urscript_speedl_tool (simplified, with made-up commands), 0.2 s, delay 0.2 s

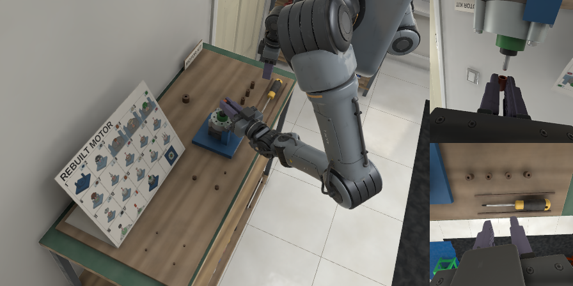R 242 913 1069, 1 100 0, 29 0 96, 30. L 91 904 897, -64 0 77, -77 0 -64, 13. Base. Camera 1087, 5 78 63, 100 -6 0

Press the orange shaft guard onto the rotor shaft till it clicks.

right: speedl(in_tool([0.000, 0.000, 0.000, 0.00, 0.00, 0.00]), a=5)
right: rq_move(175)
left: speedl(in_tool([0.009, -0.001, 0.000, 0.00, 0.00, 0.00]), a=5)
left: rq_move(254)
set_base([0.000, 0.000, 0.00])
